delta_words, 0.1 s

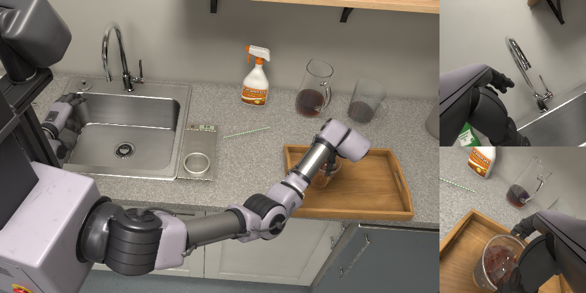R 392 949 754, -1 100 0, 14 0 99, 96, tips 14 -8 123, 26 102 125, 5 104 125, -12 41 61, -27 38 55. L -439 928 901, 25 71 66, -8 70 -71, 96, tips 15 12 123, 26 -105 124, 5 -106 125, -16 -106 122, -40 -102 103. Base. Camera 1083, 3 77 64, 100 -4 0

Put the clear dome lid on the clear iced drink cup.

R down 3 close 15t501508502i500495501m500498500r500500500l500500500 B500500500
